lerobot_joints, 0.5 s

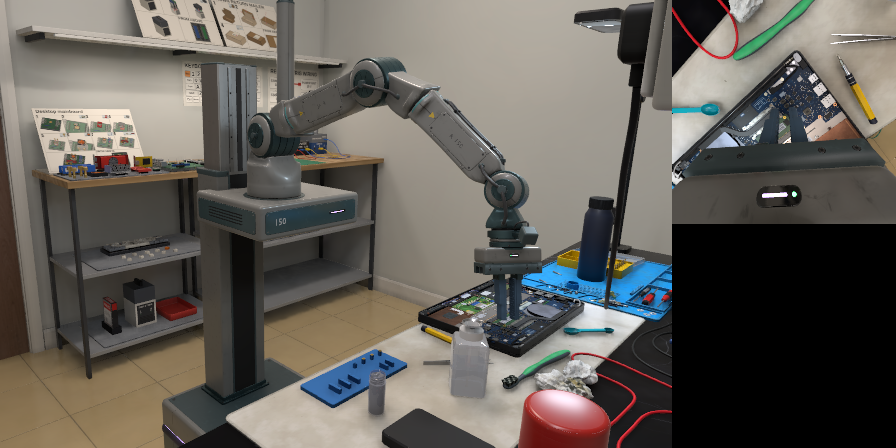R joints 1 65 7 66 -22 41 -128, 752 -1 45, 18 -13 -97, -58 -82 0, 14. Torso joints 528. Base. Camera 1150 -848 409, -69 69 -23, 70 71 2
{"j1.pos": 1.2, "j2.pos": 64.5, "j3.pos": 7.2, "j4.pos": 65.7, "j5.pos": -22.0, "j6.pos": 41.5, "j7.pos": -128.1, "grip.pos": 13, "t1.pos": 527.5, "forward.pos": 0.0, "left.pos": 0.0, "turn_left.pos": 0.0}

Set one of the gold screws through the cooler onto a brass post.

{"j1.pos": 10.1, "j2.pos": 65.0, "j3.pos": 19.6, "j4.pos": 67.9, "j5.pos": -27.8, "j6.pos": 39.4, "j7.pos": -158.9, "grip.pos": 13, "t1.pos": 527.5, "forward.pos": 0.0, "left.pos": 0.0, "turn_left.pos": 0.0}
